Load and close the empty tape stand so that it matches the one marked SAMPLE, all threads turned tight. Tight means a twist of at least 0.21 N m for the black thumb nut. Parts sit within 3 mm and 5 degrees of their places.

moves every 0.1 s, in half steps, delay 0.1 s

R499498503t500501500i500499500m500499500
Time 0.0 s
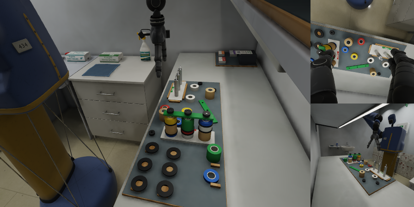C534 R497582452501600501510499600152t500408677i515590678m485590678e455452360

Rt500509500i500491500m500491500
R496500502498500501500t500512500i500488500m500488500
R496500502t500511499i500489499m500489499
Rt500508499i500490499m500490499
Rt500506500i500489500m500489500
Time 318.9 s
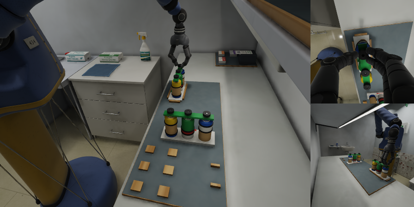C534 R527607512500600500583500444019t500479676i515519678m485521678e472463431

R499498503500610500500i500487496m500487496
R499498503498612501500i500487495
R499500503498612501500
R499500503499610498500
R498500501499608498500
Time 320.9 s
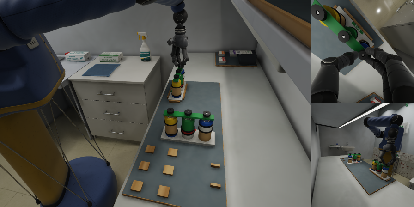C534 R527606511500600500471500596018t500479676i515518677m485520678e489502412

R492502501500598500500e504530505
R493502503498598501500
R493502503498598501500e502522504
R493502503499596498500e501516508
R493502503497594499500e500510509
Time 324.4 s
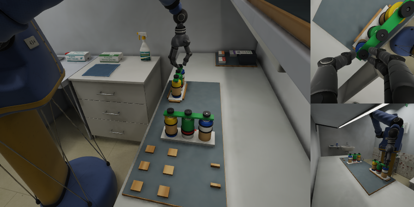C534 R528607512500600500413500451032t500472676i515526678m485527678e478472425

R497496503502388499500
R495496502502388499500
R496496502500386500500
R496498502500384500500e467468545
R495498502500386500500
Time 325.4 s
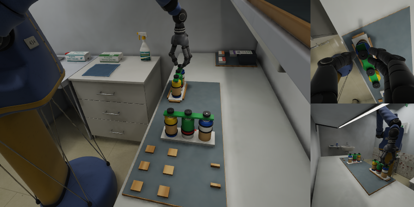C534 R527607512500600500582500443032t500472676i515526678m485527678e465456440

R496498502500462500500
R496496502500490500500
hold
R498498501500500500500
hold
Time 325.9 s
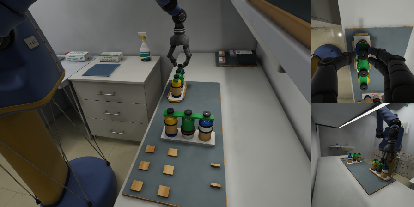C534 R526607512500600500594500466032t500472676i515526678m485527678e465455440

hold
Rt500504500i500495500m500494500e509514496
R496496502500502500500
Rt500504500i500495500m500494500e516520491
R496496502500502500500t500504501i500495500m500498500
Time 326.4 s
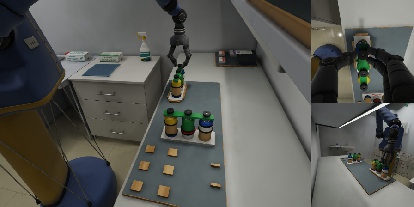C534 R526607512500600500594500466024t500476676i515522678m485523679e466456439

R497498503500504500500t500504500i500495500m500499499e516522491
R497498503500514500500t500500499i500499500m500497499e521528484
R499498503500548500500t500506498i500495498m500492498e532540473
R499500503499582498500t500512495i500490496m500487496
R499500503499602498500t500517493i500487495m500483494
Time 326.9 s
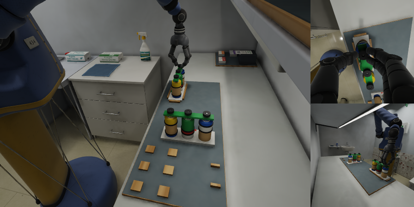C534 R527607512500600500577500436019t500478676i515518678m485522678e472463431

R497498503500610500500i500489496
R496498502500612500500i500489496
R496498502498612501500
R496500502498612501500
R496500502500608500500
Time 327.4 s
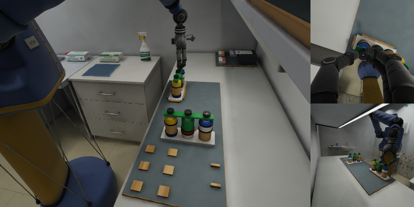C534 R528607512500600500495500400018t500479675i515518678m485521678e479472424

R496498502499606498500
R496500502497608499500e518550490
R495500502498606501500
R495500502500596500500e510530498
R495500502500588500500
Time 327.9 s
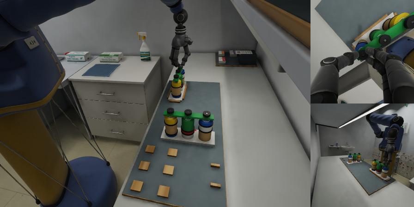C534 R528607512500600500410500457017t500479675i515517677m485521678e484485418

R495498502500588500500
R495500502500594500500e511538500
R495500502498598501500
R495500502497602499500
R495500502499602498500
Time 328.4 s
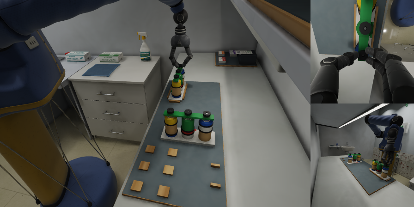C534 R528607511500600500406500534017t500479675i515517677m485521678e486491415

R495500502500600500500
R495500502500600500500e507536501
R495500504498600501500
R493500503497598499500
R495500502499598498500
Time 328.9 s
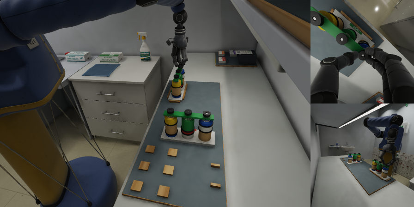C534 R527607511500600500471500596017t500479675i515517677m485521678e489501413

R495502502499598498500e504528498
R495500502500598500500
R495500502500596500500e502524505
R495502502498596501500e501516506
R495500502497594499500e500510509
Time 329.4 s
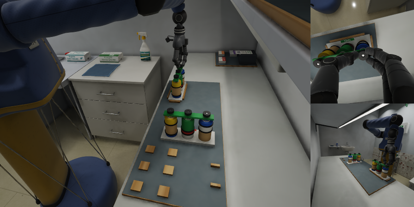C534 R527607511500600500558500582017t500479675i515517677m485521678e490508411

R495500502497594499500e500508509
R495500502499594498500e500504509
R495500502500574500500
R494500501500536500500e500504504
hold
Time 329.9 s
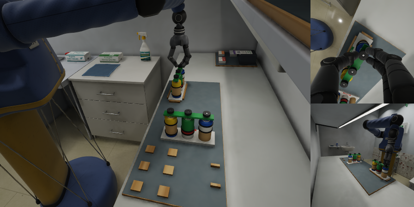C534 R527607512500600500598500517017t500480675i515518677m485521678e490508412

hold
hold
Rt500507498i500494498m500492498e499498507
R496500500t500499500i500499500m500499500e498492510
R496500500498494501500t500498500i500501500m500501500e497492508
R496500500500486500500t500497500i500502500m500502500e499496507
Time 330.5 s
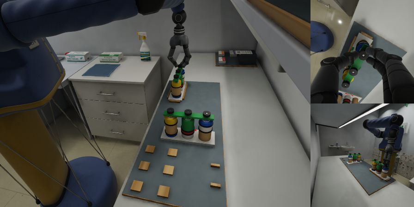C534 R527607512500600500598500518020t500479676i515519678m485523679e489506412

R497500499500454500500t500497500i500503500m500503500
R497500499501420502500t500497500i500503500
R497500499501404502500t500499500e495474513
R500496500500400500500
R500496500500400500500i500502499
